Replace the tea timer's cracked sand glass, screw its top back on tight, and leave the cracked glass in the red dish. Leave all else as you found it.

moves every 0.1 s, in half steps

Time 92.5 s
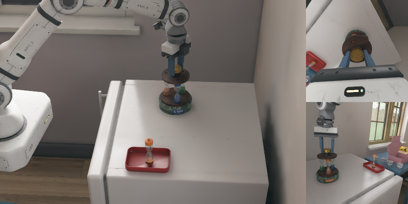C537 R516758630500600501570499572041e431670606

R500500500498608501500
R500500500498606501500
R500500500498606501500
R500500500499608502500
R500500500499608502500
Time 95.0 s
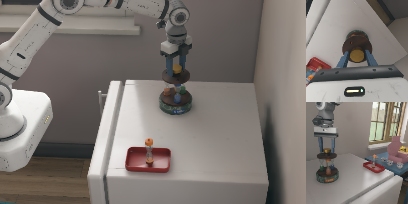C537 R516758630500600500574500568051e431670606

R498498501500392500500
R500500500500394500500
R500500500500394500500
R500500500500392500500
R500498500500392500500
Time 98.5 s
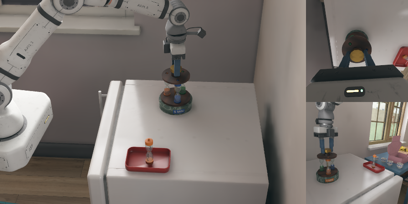C537 R516758631500600500509500400041e431671606

R499502498500530500500
R499502498500556500500
R499502498500580500500
R499502498500596500500
R499502498500604500500
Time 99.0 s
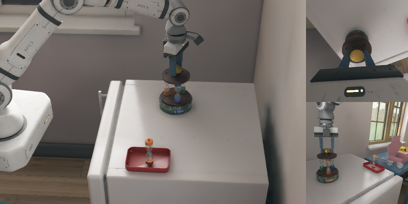C537 R516758631500600500446500416041e431671606

R499502498500608500500
R499502498500608500500
R499502498500608500500
R499502498500608500500
R498502499500610500500
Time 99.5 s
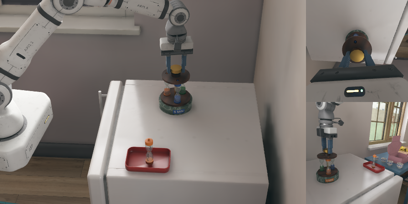C537 R516758630500600501400500501041e431670606

R498502499498608501500
R498502501498608501500
R498502501498608501500
R498502501498608501500
R498502501498608501500
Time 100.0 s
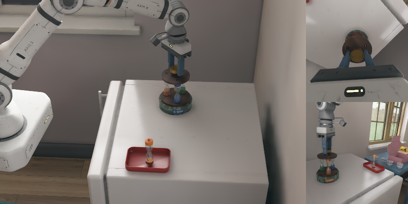C537 R515758630500600500449500586041e431670606

R498502501498608501500
R498502501498606501500
R498502501498606501500
R499502502498608501500
R499502502498608501500
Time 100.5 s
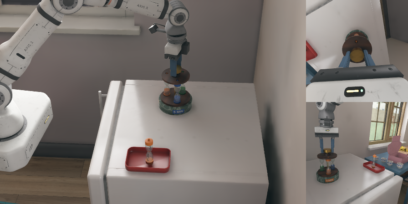C537 R515758630500600500545499589041e430670606

R499502502498608501500
R499502502498608501500
R501502502498606501500
R501502502498606501500
R501502502500608500500
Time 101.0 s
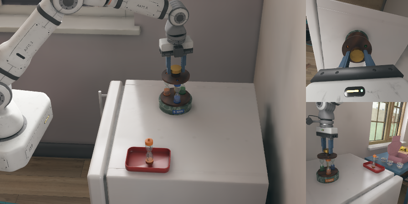C537 R515758630500600500598500519041e431670606

R501502502500608500500
R501502502500606500500
R501502502500600500500
R501502502500590500500
R501502502500566500500
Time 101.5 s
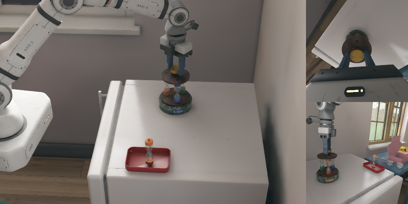C537 R515758630500600500568500427041e431670606

R501502502500540500510
R501502502500520500500
hold
hold
R500498500500496500500
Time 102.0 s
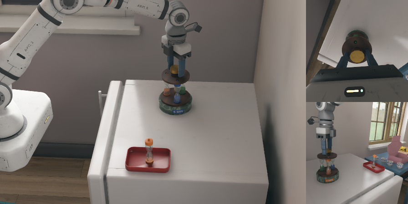C537 R515759631500600500558500419051e431671606

R500498500500486500500
R500500500500472500500
R500500500500446500500
R500498500500422500500
R500498500500404500500
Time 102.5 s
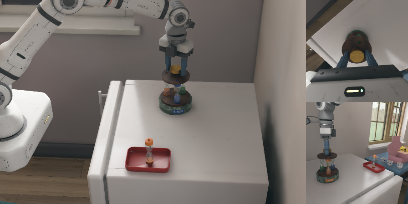C537 R516759631500600500589500455051e431671606

R500500500500396500500
R500500500501394502500
R500500500501394502500
R500500500500392500500
R498500499500392500500
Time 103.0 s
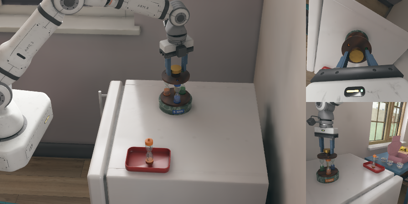C537 R516759631500600500590500543051e431671606

R498498501500392500500
R500500500500394500500
R500500500500394500500
R500500500500392500500
R500498500500392500500
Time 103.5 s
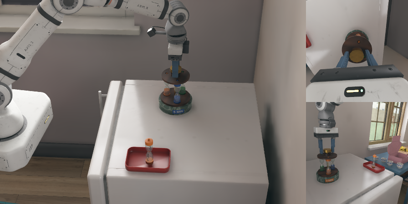C537 R516759631500600500502500600051e431670606

R500498500501392502500
R500500500501394502500
R500500500500394500500
R498500499500392500500
R498498501500392500500
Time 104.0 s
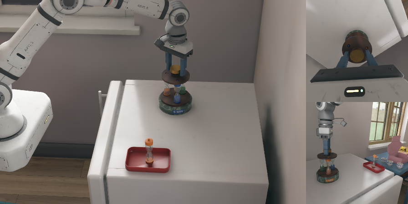C537 R515759630500600500416500555051e431671606

R500500500500392500500
R500500500500392500500
R500500500500394500500
R500500500500394500500
R500500500500392500500
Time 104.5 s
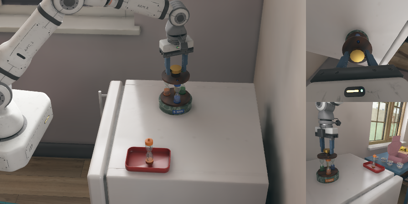C537 R516759631500600500409500458051e431671606

R500498500500392500500
R500498500500394500500
R500500500500394500500
R498500501500400500500
R498500501500412500500
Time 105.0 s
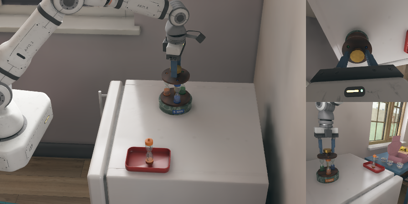C537 R515759631500600500475500403051e431671606

R500498500500434500500
R500500500501458502500
R499500498501480502500
hold
hold
